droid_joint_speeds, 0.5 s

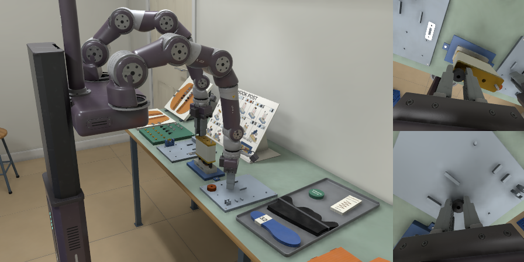R joints 3 71 25 75 1 9 -144, 445 -208 31, 0 0 -100, -64 -76 0, 22. L joints -21 43 36 77 0 24 -146, 445 38 167, 0 0 -100, 22 -97 0, 24. Torso joints 913. Base. Camera -273 -1250 742, 44 82 -36, 88 -47 1

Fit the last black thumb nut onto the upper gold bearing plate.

[0.00, -0.01, 0.00, 0.01, 0.00, 0.00, 0.00, 1.00, 0.00, -0.01, 0.00, 0.01, 0.00, 0.01, -0.02, 0.56, 0.000, 0.000, 0.000, 0.000]
